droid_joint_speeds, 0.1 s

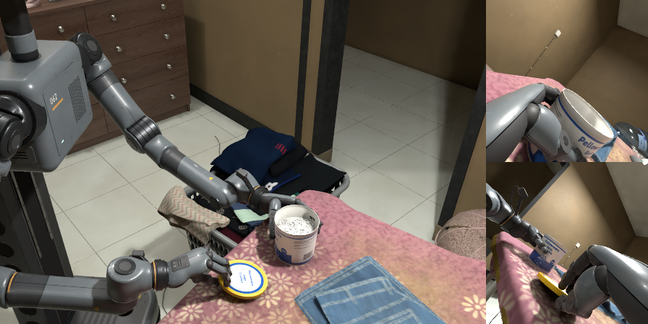R joints -17 38 -6 103 -55 13 88, 544 -279 40, 65 24 -72, 68 26 69, 10, tips 15 24 125, 24 50 123, 6 52 124, -13 49 121. L joints 33 -3 -33 57 12 1 84, 706 -142 63, 25 -95 -17, -97 -24 -10, 96, tips 16 7 123, 29 -110 122, 6 -104 124, -17 -99 121. Torso joints 612. Camera 668 -1021 859, -8 82 -56, 100 9 -1

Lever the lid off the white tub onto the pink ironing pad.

[0.02, 0.36, -0.18, 0.03, 0.00, -0.20, 0.29, 0.86, -0.002, -0.012, -0.010, 0.000, 0.012, -0.002, 0.000, 0.011, -0.004, 0.000, 0.009, -0.001, -0.01, 0.00, 0.01, 0.01, -0.01, -0.01, -0.01, 0.14, 0.000, 0.000, 0.000, 0.000, 0.000, 0.000, 0.000, 0.000, 0.000, 0.000, 0.000, 0.000, 0.001]
